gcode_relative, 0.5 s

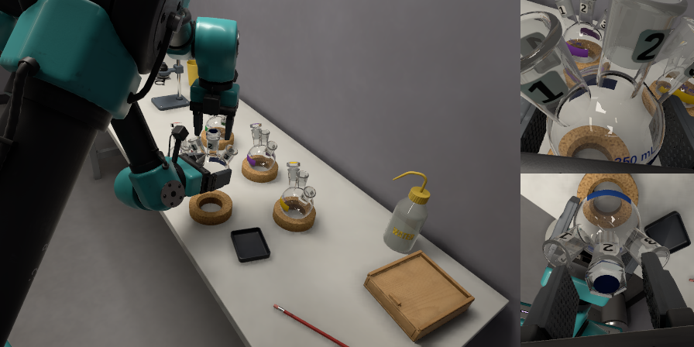R 629 51 240, -2 0 -100, 58 -82 -1, 55. L 629 52 136, 98 -6 -17, -6 -100 0, 84. Camera 138 -442 625, 66 48 -58, 64 -76 10

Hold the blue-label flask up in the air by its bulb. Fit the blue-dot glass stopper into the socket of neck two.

T1 G91 G1 X-15.5 Y-42.5 Z32.9 A0.0 B0.0 C0.0 S56.8
T2 G91 G1 X0.1 Y-0.1 Z-43.5 A0.0 B0.0 C0.0 S69.0
